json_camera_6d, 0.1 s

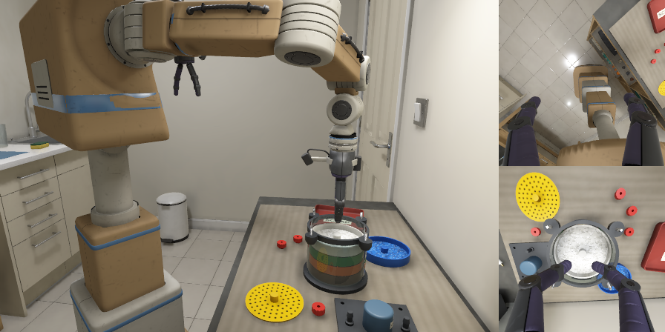R 205 106 719, 1 96 27, 25 -26 93, 30, tips 0 -24 146, 0 23 147. L -221 -260 1093, 1 97 25, 67 18 -72, 126, tips 0 75 146, 0 -74 147. Base. Camera 467, -2 -97 -25
{"right": {"position": [0.205, 0.106, 0.719], "rotation": [-0.968, -0.056, 0.245, 0.251, -0.260, 0.932], "gripper": 0.030, "thumb": [0.000, -0.024, 0.146], "index": [0.000, 0.023, 0.147]}, "left": {"position": [-0.221, -0.260, 1.093], "rotation": [0.746, -0.178, 0.642, 0.666, 0.181, -0.723], "gripper": 0.126, "thumb": [0.000, 0.075, 0.146], "index": [0.000, -0.074, 0.147]}, "base": [0.000, 0.000, 0.000]}

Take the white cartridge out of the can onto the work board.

{"right": {"position": [0.206, 0.108, 0.720], "rotation": [-0.968, -0.051, 0.246, 0.251, -0.261, 0.932], "gripper": 0.030, "thumb": [0.000, -0.024, 0.146], "index": [0.000, 0.023, 0.147]}, "left": {"position": [-0.221, -0.260, 1.094], "rotation": [0.746, -0.178, 0.642, 0.666, 0.181, -0.724], "gripper": 0.126, "thumb": [0.000, 0.075, 0.146], "index": [0.000, -0.074, 0.147]}, "base": [0.000, 0.000, 0.001]}
